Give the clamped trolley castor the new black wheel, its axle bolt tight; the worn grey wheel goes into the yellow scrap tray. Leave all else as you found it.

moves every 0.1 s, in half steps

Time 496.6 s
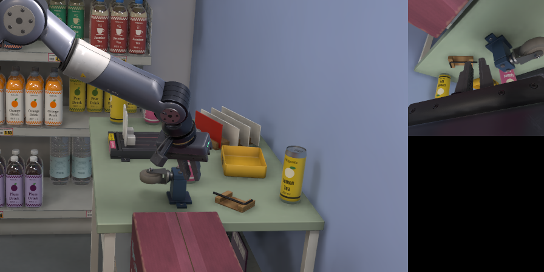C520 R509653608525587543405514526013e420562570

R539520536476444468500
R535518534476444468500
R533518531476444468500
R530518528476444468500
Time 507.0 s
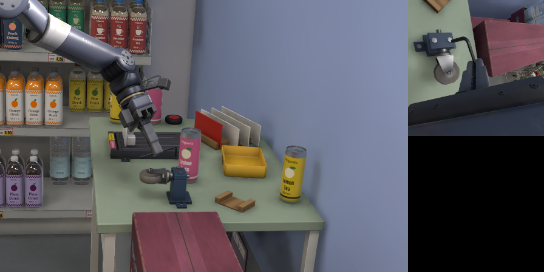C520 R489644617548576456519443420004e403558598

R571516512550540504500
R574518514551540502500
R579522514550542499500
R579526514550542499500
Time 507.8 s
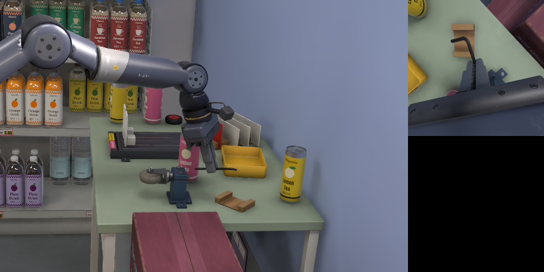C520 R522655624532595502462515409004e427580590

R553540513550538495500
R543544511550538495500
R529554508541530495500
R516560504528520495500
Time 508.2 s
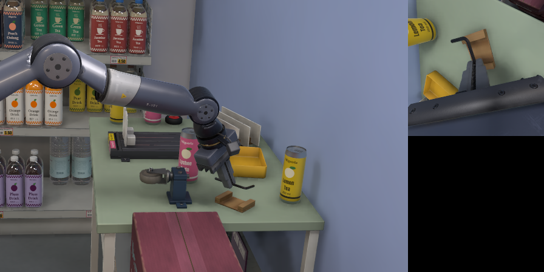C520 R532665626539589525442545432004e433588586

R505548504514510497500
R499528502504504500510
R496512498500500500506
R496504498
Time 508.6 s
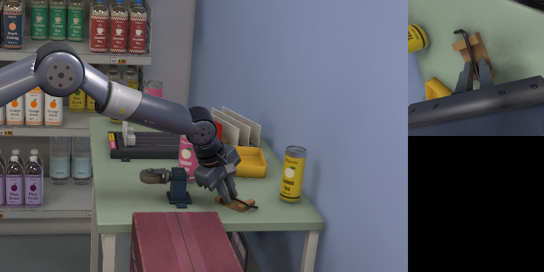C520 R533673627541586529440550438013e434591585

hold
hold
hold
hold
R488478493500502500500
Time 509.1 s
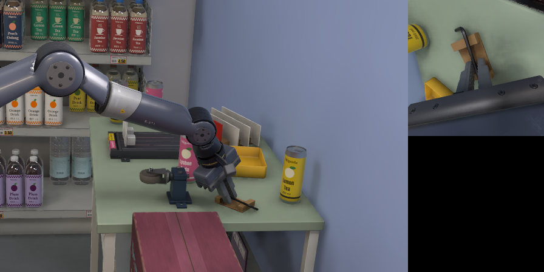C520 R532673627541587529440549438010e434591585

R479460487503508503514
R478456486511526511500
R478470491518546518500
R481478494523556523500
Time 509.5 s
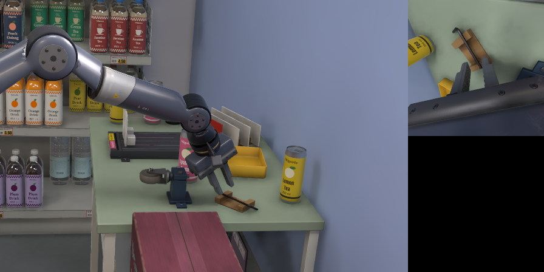C520 R528665624539588528422548459024e431582584

R482482497523558523500
R482484497522560525500
R479482498520560524500
R477482499520560524500
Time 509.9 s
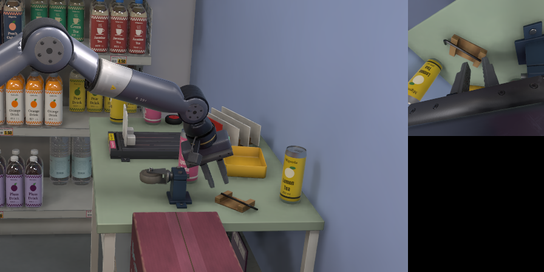C520 R524662624536590526407536506024e429579584

R475482498521560522500
R475480498519562521500
R474480500519562523500
R471480501519560523500
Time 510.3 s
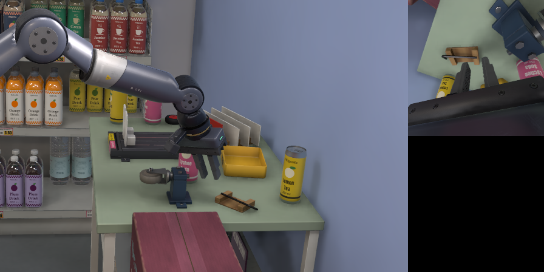C520 R519658624532592524416516552024e426574584

R470482498517562522500
R470482498517562522500
R470482500515562521500
R470482500515564521500
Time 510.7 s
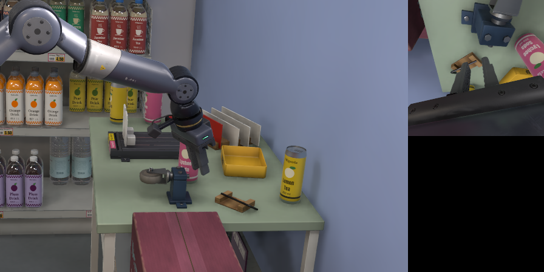C520 R512654624528594521448496585024e422570584

R470482500513564521500
R470484500514562519500
R469484502514562519500
R470484500511564520500
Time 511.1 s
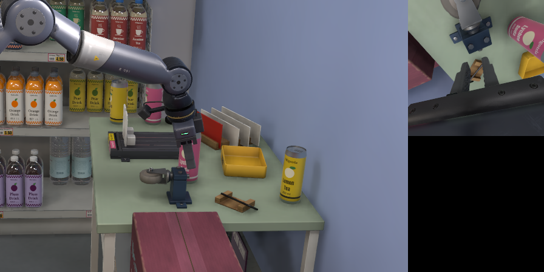C520 R506651625523595519494482598024e419566585

R470484500509564519500
R468486499510566517500
R468488499508566516500
R470490500508564516500
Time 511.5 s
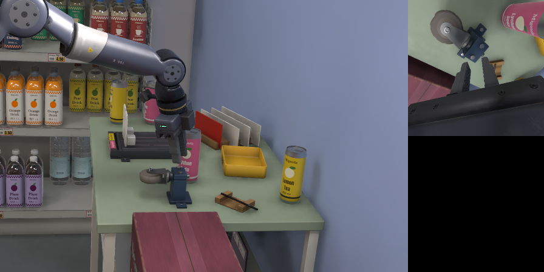C520 R499649625519597515543478587024e416562585

R471490501508566516500
R472490499506566516500
R472492499505566515500
R471496501505566515500
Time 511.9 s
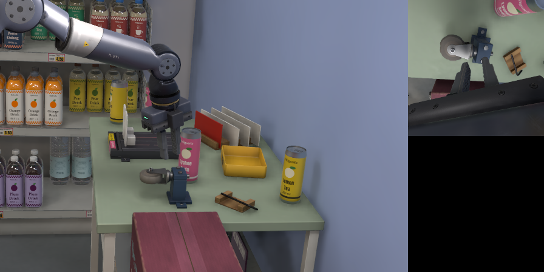C520 R493647625514598512582481554024e413560586

R473496502503566514500
R476498501503566514500
R478500500502566512500
R479502498500566511500
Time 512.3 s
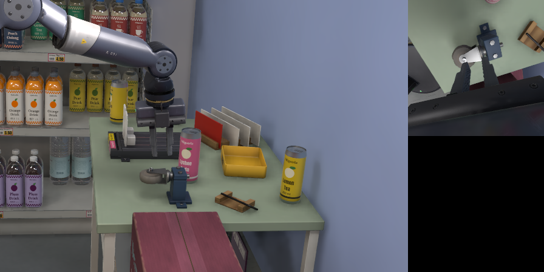C520 R489647625510599508599490508024e412559587

R479504498500566511500
R483508499500568511500
R485510500498568510500
R486512498496566509500
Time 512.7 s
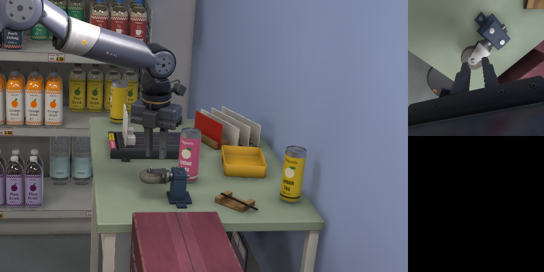C520 R485649626505600503591497459024e412560588

R486516496496562509500
R490520498495550507500
R494518498496536505500
R496510498498520504500
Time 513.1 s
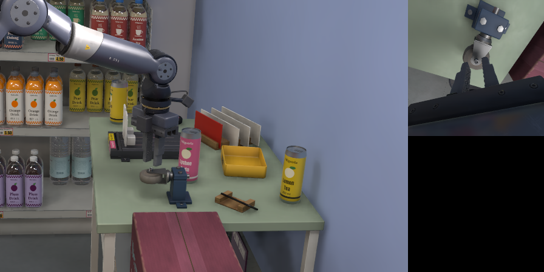C520 R484654625500600500573500431024e414563590

hold
hold
hold
R497508497
R497516497
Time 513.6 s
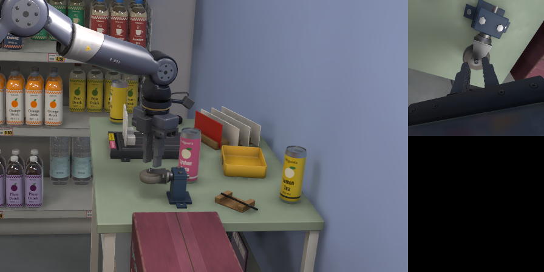C520 R483654625500600500572500430024e414563590

R499518497
R499514497
R499508497
hold
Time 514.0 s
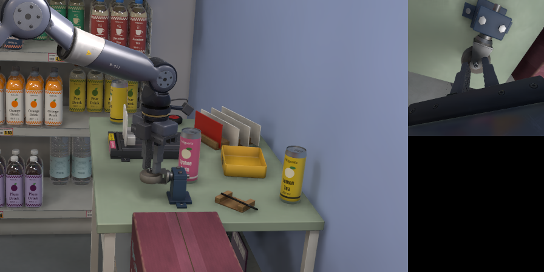C520 R483658625500600500572500431024e415564590

R498498499
R498498499500500500476
hold
hold
hold
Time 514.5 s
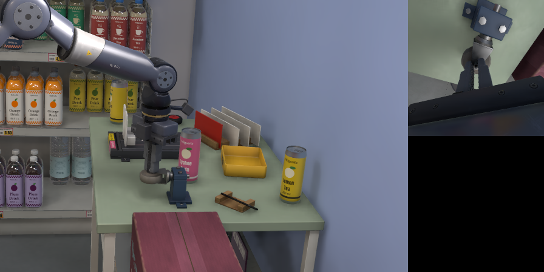C520 R483658625500600500572500431009e415565591

hold
hold
hold
hold
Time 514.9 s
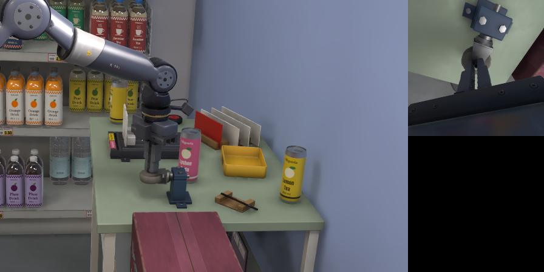C520 R483658625500600500572500431008e415565591

R499498497501454498500
R499498497501408498500
R499498497500392500500
R499498497500392500500
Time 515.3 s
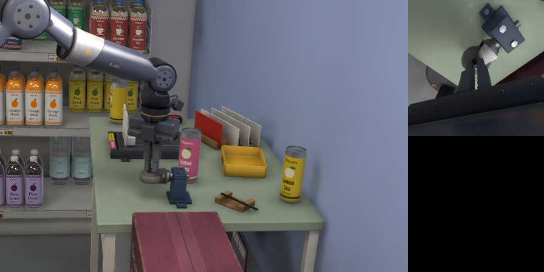C520 R483658625500600499597500477008e415564591

R499498497502390501500
R499498497502390501500
R499498497502392501500
R499498497502392501500
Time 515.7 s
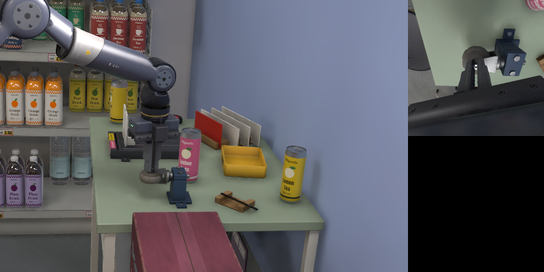C520 R483658625500600499583500555008e415564591

R501498498502390501500
R501498498502390501500
R501498498502390501500
R501498498502392501500
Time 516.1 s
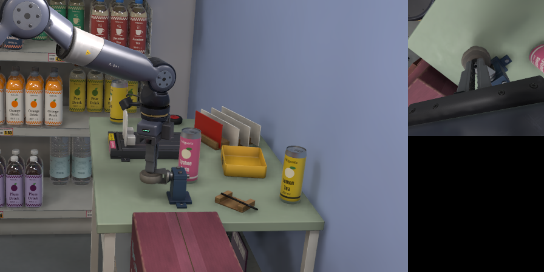C520 R483658625500600499516500599008e415564590

R501498498502390501500
R501498498502390501500
R500498500502392501500
R500498500502392501500
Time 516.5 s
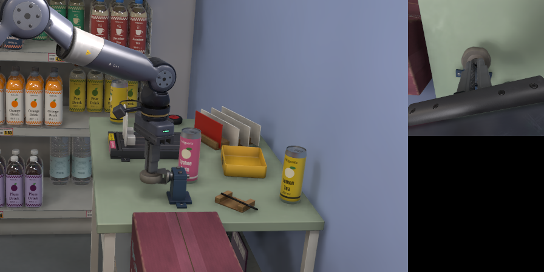C520 R483658625500600499439501579008e415564590

R500498500502392501500
R500498500502392501500
R500498500502390501500
R500498500501390503500
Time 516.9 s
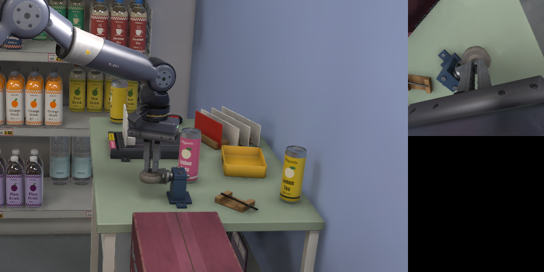C520 R483658625501600499401501510008e415564591

R500498500501390503500
R500498500502390501500
R498498499502390501500
R498498499501390503500
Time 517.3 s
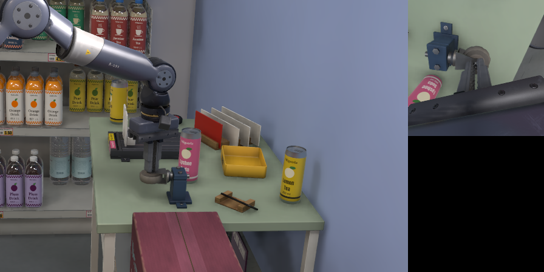C520 R483658625501600499425500434008e415564591

R498498499501390503500
R498498499501392503500
R498498499502392501500
R498498499502398501510
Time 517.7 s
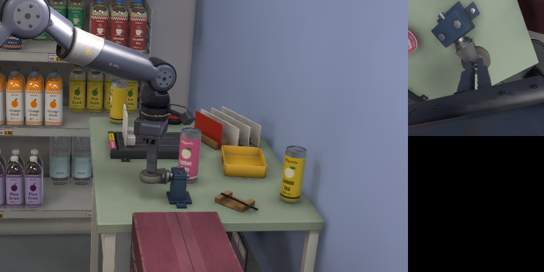C520 R483658625501600499496499400008e415564591

R498498499502434501507
hold
hold
hold
hold
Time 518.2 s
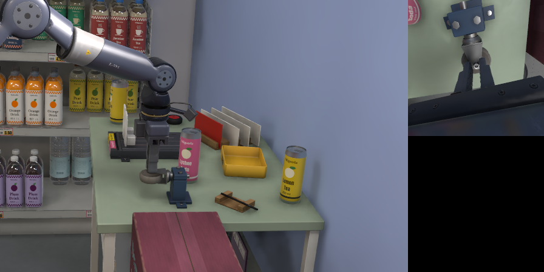C520 R483658625500600500525500403015e415564590

R499498497500546500500
R499498497500592500500
R498498499498610499500
R498498499498612499500
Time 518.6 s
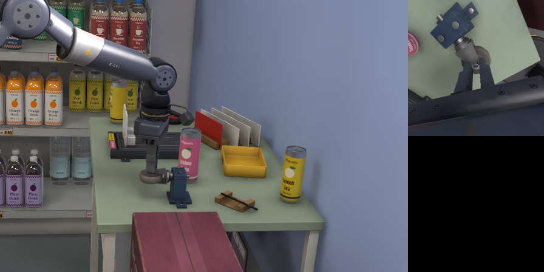C520 R483658625500600499472500404015e415564590

R498498499500612500500
R499498497500612500500
R499498497498612499500
R498500499498610499500
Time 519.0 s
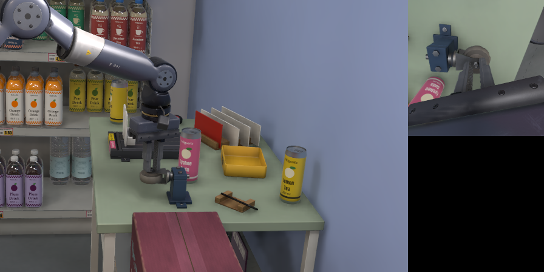C520 R483658625500600499410500457015e415564590

R498500499500612500500
R498498499501612498500
R499498497498610499500
R498498499498612499500
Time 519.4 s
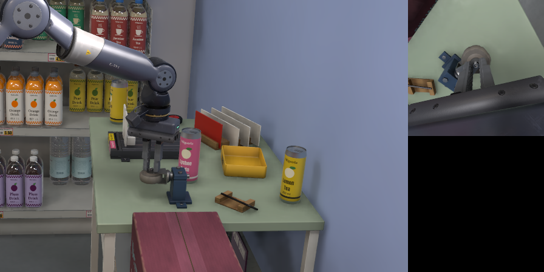C520 R483658625500600499407500537015e415564591

R498498499500612500500
R499498497501612498500
R499498497500612500500
R498498499500612500500
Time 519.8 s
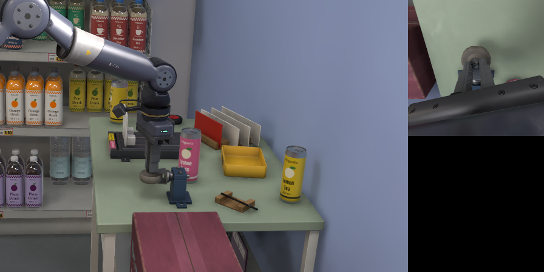C520 R483658625500600500466500594015e415564590

R498498499498612499500
R499498497498612499500
R499498497500610500500
R499498497501612498500
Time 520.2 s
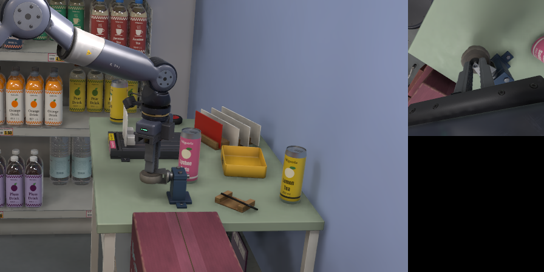C520 R483658625500600499547501588015e415564590

R498498499499612497500
R498498499498610499500
R498498499500610500500
R499498497500612500500
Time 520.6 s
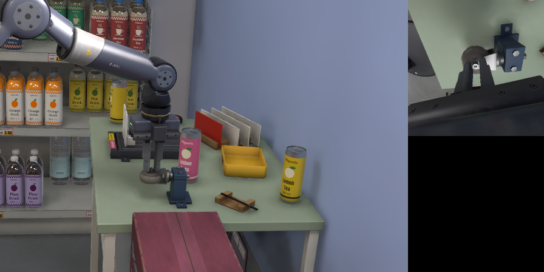C520 R483658625500600499597500524015e415564591

R499498497500610500500
R498500499498612499500
R498498499499612497500
R498498499499602497500
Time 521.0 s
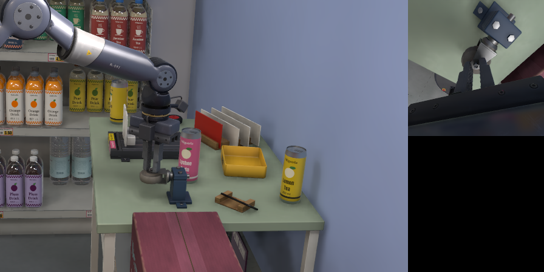C520 R483658625500600499583499445015e415564591

R499498497500566500500
R499500497500524500500
hold
R498498499500500500485
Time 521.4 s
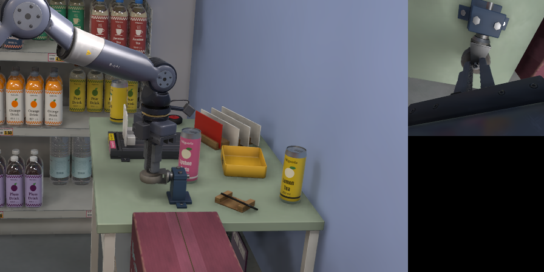C520 R484658625500600499564499423015e415564591

hold
hold
hold
R499498497500492500500
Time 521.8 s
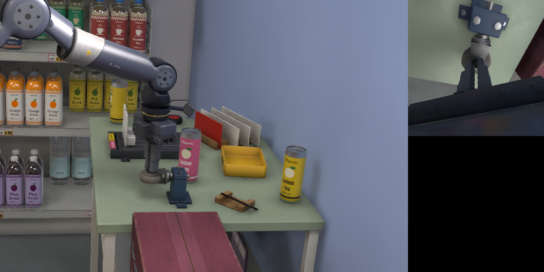C520 R483658625500600499564499423008e415564591

R499498497500454500500
R499498497502412501500
R499498497502394501500
R499498497502388501500
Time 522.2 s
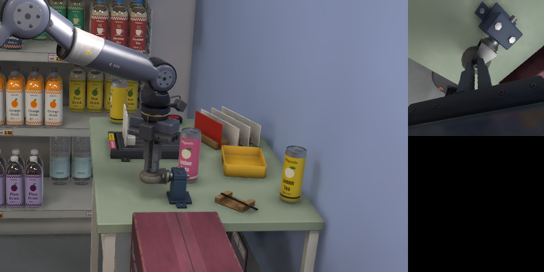C520 R483658625500600499594499467008e415564591

R499498497502388501500
R499498497502388501500
R499498497501390503500
R499498497501390503500
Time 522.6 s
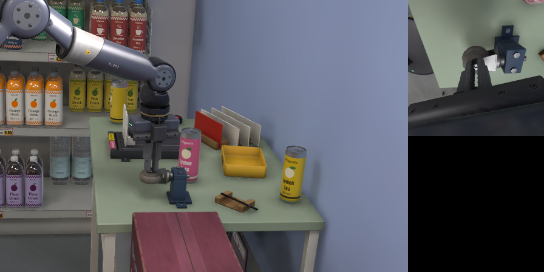C520 R483658625501600499588500548008e415564591

R499498497502388501500
R501498498502388501500
R501498498501388503500
R501498498502388501500
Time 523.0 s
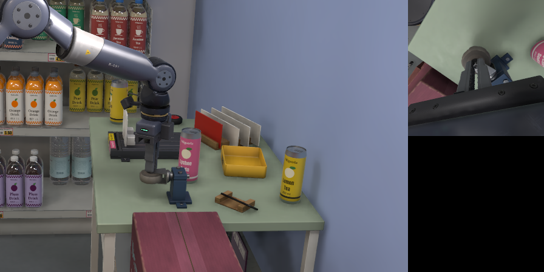C520 R483658625500600499523501597008e415564591

R501498498502390501500
R501498498500390500500
R501498498502390501500
R500498500502388501500
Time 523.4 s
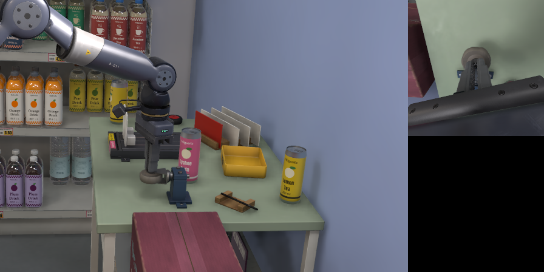C520 R483658625500600499443501582008e415564591

R500498500502390501500
R500498500502388501500
R500498500502390501500
R500498500504388502500
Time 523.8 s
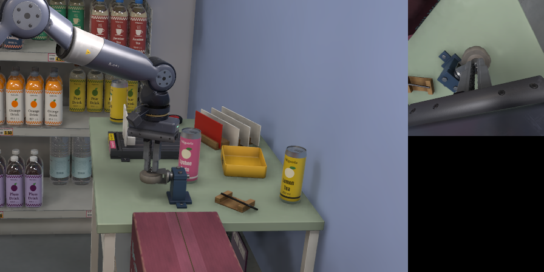C520 R483658625501600499401501513008e415564591

R500498500503388503500
R500498500501388503500
R500498500502390501500
R498498499502390501500
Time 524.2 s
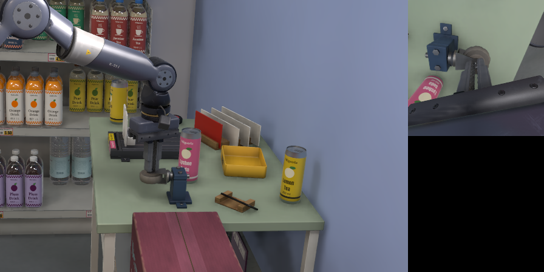C520 R483658625500600499423500436008e415564590

R498498499502388501500
R498498499502390501500
R498498499501388503500
R498498499501396503510
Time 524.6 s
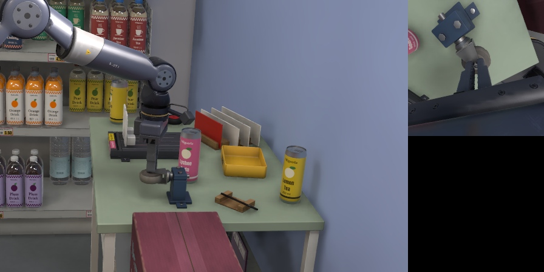C520 R484658625501600499496499400008e415564591

R498498499502434501506
hold
R498498499500496500500
hold
